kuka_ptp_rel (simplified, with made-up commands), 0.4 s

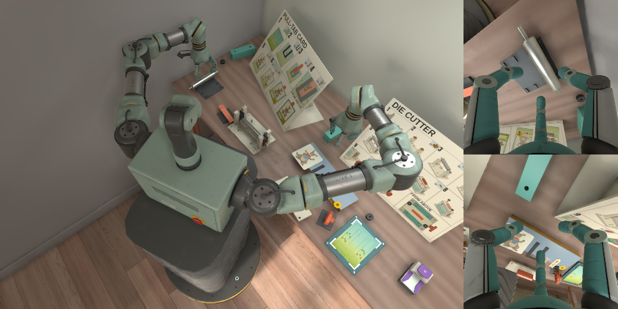R joints 107 57 -112 97 -111 97 -52, 497 -367 131, 0 0 -100, -51 -86 0, 66, tips 0 -41 146, 36 21 147, -35 20 147. L joints 91 39 -97 67 -118 100 63, 606 322 85, 0 0 -100, 40 92 0, 66, tips 0 41 147, 35 -20 147, -36 -20 147. Torso joints 328. Base. Camera -246 -273 1110, 43 23 -87, 45 -89 -1

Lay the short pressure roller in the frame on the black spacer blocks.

R: GRIP(66.1)
L: PTP_REL {A1 -4.84, A2 -0.78, A3 0.83, A4 -1.82, A5 -0.34, A6 -4.63, A7 1.30}
L: GRIP(66.2)
